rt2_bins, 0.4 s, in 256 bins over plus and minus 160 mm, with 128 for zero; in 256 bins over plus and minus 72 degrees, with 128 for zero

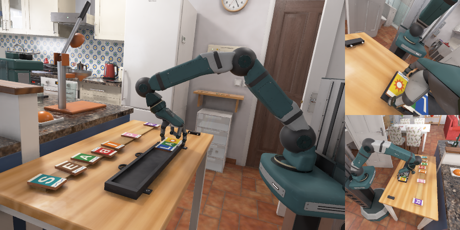R 506 -59 22, -5 -16 -99, -96 29 0, 48, tips 16 3 124, 16 89 125, 6 45 63. Camera 512 762 308, 1 -98 -22, -99 -3 10

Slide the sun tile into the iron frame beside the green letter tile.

0 133 144 128 124 128 128 168 128 128 128 128 128 128 128 128 128
